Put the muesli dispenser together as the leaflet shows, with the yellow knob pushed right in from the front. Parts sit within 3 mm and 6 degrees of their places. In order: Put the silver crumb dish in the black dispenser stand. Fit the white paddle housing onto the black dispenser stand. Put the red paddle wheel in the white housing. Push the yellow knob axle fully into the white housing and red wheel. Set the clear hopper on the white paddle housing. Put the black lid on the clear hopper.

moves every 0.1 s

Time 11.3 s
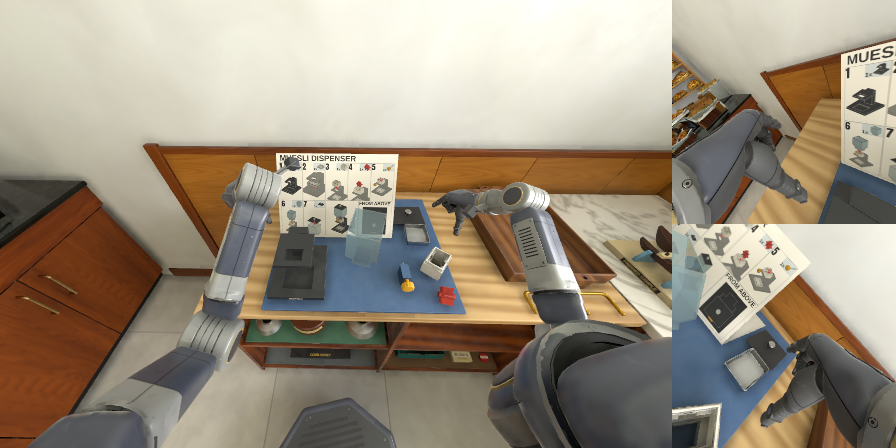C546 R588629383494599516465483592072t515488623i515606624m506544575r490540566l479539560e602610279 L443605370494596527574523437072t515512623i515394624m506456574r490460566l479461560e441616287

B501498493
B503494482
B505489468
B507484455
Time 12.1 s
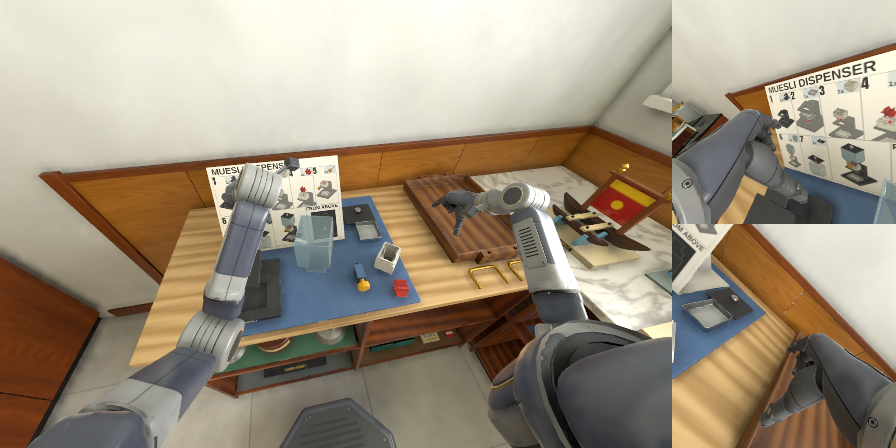C546 R588629383494599516465483592072t515488623i515606624m506544575r490540566l479539560e602610279 L443605369494596527574523437072t515512623i515394624m506456574r490460566l479461560e442616287

B511474424
B511474426
B510476429
B509477435
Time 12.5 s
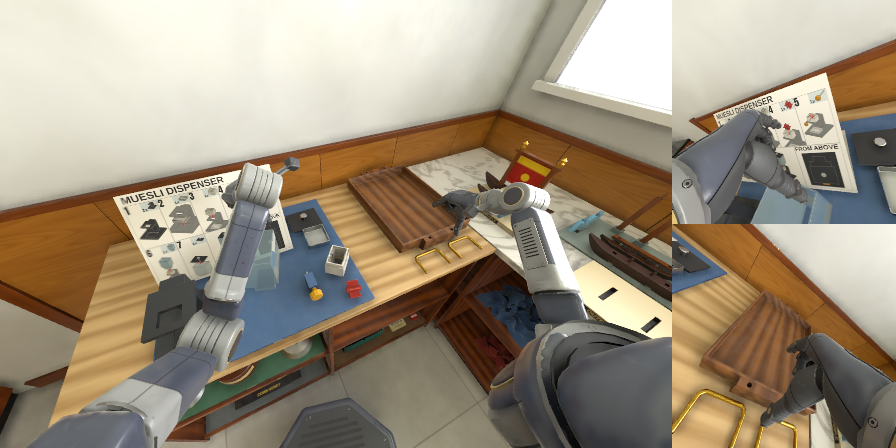C546 R588629383494599516465483592072t515488623i515606624m506544575r490540566l479539560e602610279 L443605369493596527574523437072t515512623i515394624m506456574r490460566l479461560e441616287

R498498498500500500500 L498499498501500500500 B509480443
B507484454
B505488465
B503493478
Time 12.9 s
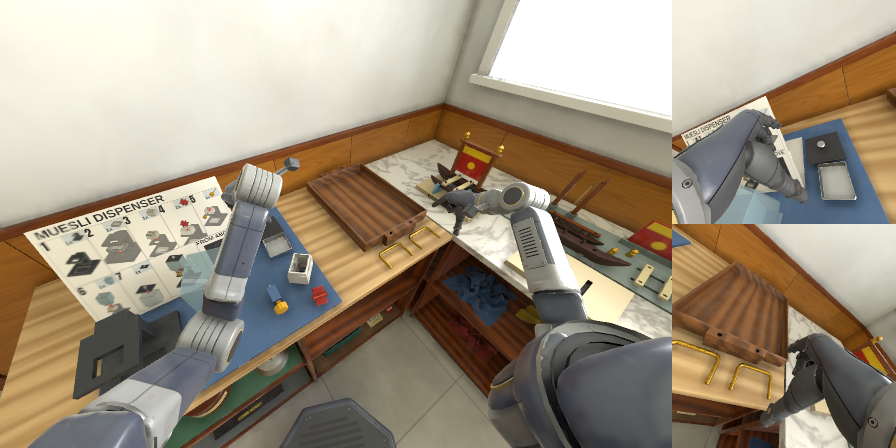C546 R588629383493599516465483592072t515488623i515606624m506544575r490540566l479539560e601610279 L443605369493596528574524437072t515512623i515394624m506456574r490460566l479461560e440616286

B502497491
hold
hold
hold
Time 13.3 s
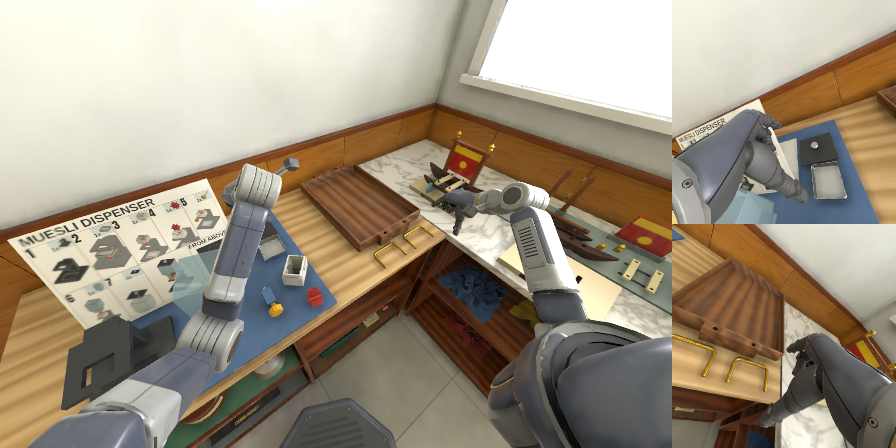C545 R588628383494599516465483592072t515488623i515606624m506544575r490540566l479539560e602610280 L443605370493596528574523437072t515512623i515394624m506456574r490460566l479461560e441616287

hold
hold
hold
hold
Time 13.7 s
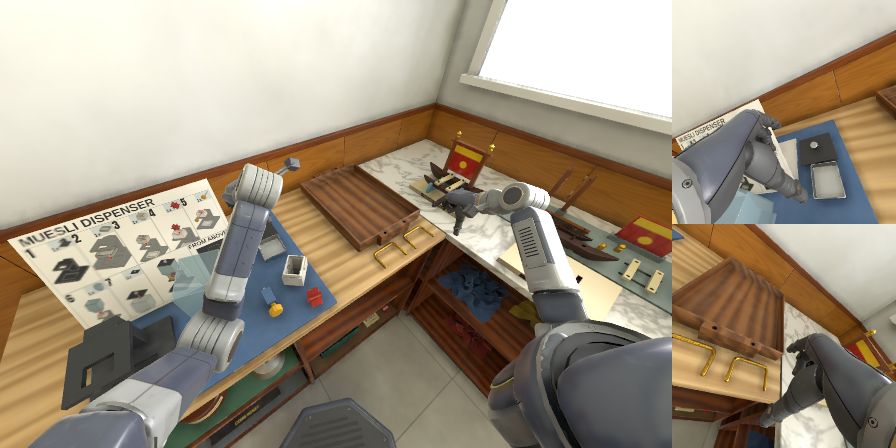C546 R588629383494599516465483592072t515488623i515606624m506544575r490540566l479539560e602610280 L443605370493596528574524437072t515512623i515394624m506456574r490460566l479461560e441616287

hold
L499503499500498499500
L500508499501495498500
L502517499502489497500
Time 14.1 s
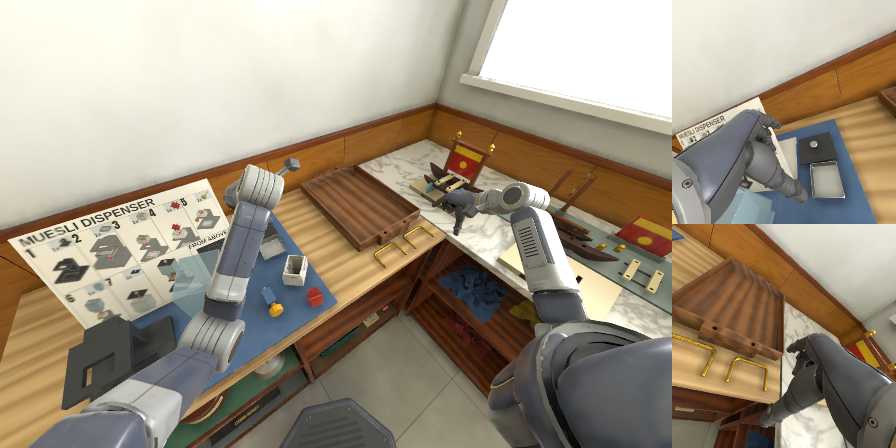C546 R588629383494599516465483592072t515488623i515606624m506544575r490540566l479539560e602610280 L443607370494596528577523440072t515512623i515394624m506456574r490460566l479461560e442617287

L502526499503482495500
L503530498504477493500
L503532498505474492500
L502531499506472492500
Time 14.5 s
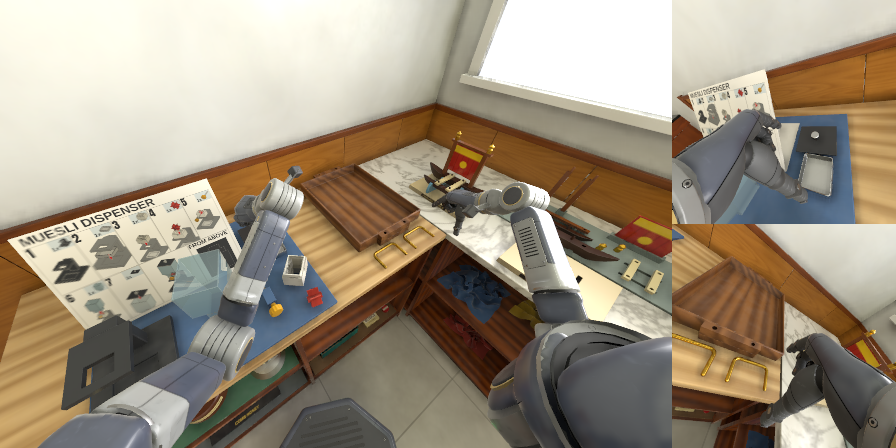C546 R588629383494599516465483592072t515488623i515606624m506544575r490540566l479539560e602610280 L445619370493595531593517469072t515512623i515394624m506456574r490460566l479461560e447619285

L502530499507472493500
L503528499508472494500
L503529498508472494500
L503530498509473495500
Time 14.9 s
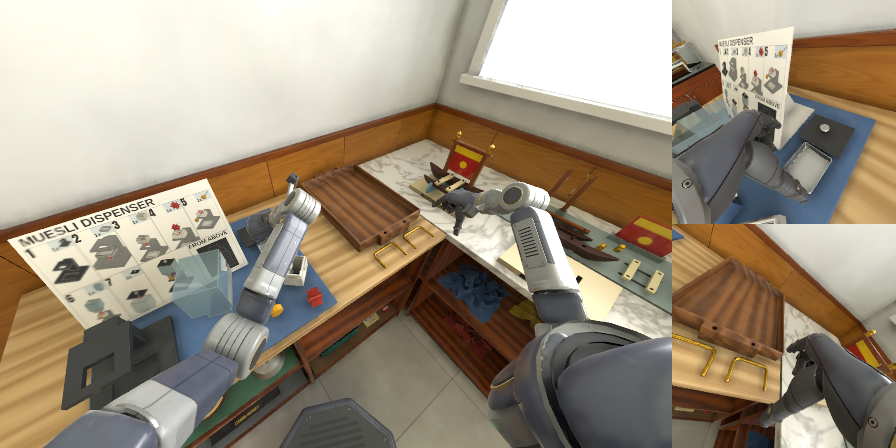C546 R588629383494599516465483592072t515488623i515606624m506544575r490540566l479539560e602610280 L446632370488592538599509511072t515512623i515394624m506456574r490460566l479461560e454617285

L502531499509473497500
L502531499508475498500
L502529499508479498500
L501520498505486498500
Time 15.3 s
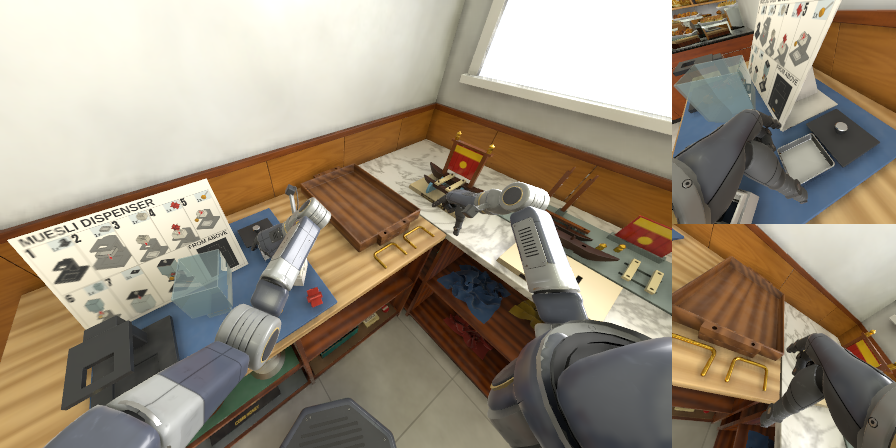C546 R588629383494599516465483592072t515488623i515606624m506544575r490540566l479539560e602610279 L447646370476587542588502547072t515512623i515394624m506456574r490460566l479461560e460613288

L500510498503493499500
L499504499501497500500
L499501499
hold
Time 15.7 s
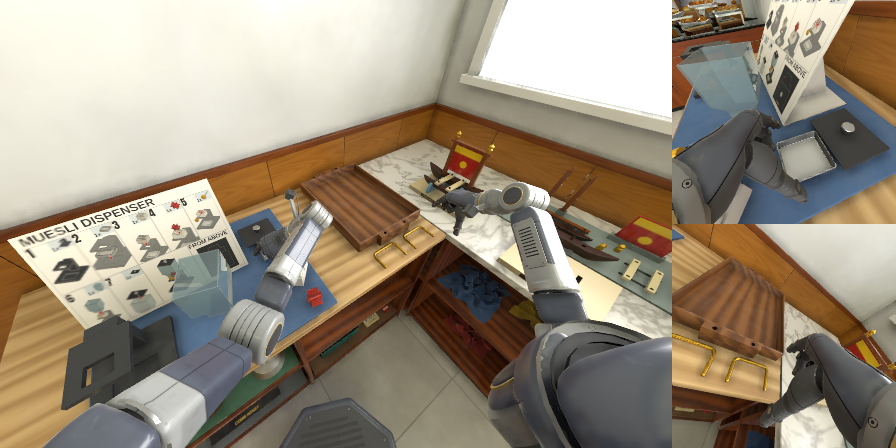C546 R588629383494599516465483592072t515488623i515606624m506544575r490540566l479539560e602610280 L447649370473587542585501553072t515512623i515394624m506456574r490460566l479461560e461611289

hold
L499503498t500495501i500504501
L499509498501499499500
L500517498i500504501
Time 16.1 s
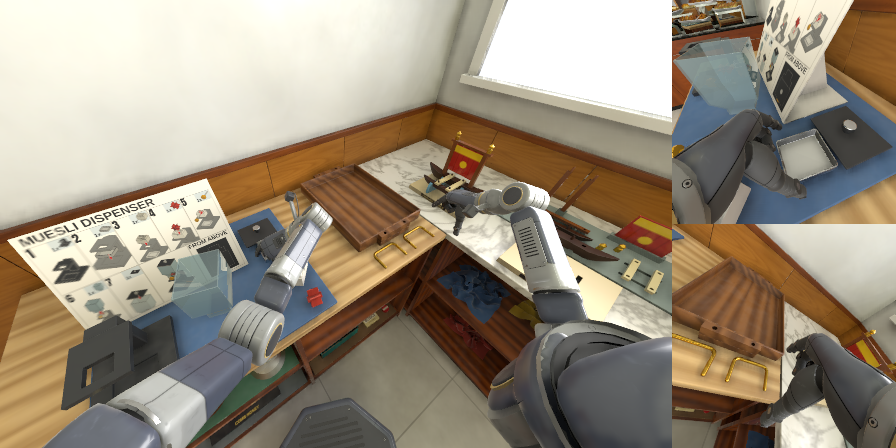C546 R588629383494599516465483592072t515488623i515606624m506544575r490540566l479539560e602610280 L447652370473587543584499554065t515508624i515398625m506456574r490460566l479461560e461612289

L500521499
L499517499t500499500
L499509498
L499504498
